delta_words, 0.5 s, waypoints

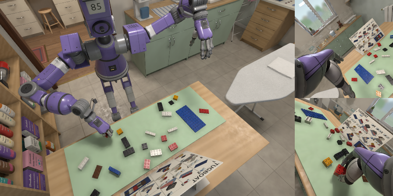R -263 787 367, 0 100 -1, 83 0 -56, 26, tips 15 25 124, 23 66 125, 6 66 125, -10 41 56. L 237 430 638, 0 100 0, -34 0 94, 96, tips 15 12 123, 21 -106 124, 4 -106 125, -13 -107 122. Base. Camera 1729, -3 79 62, 100 3 0

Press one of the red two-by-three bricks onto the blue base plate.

R up 3 tipaway 0 close 14t503529490i498485495m500485494r500500500 L right 0 tipaway 0 B503501508
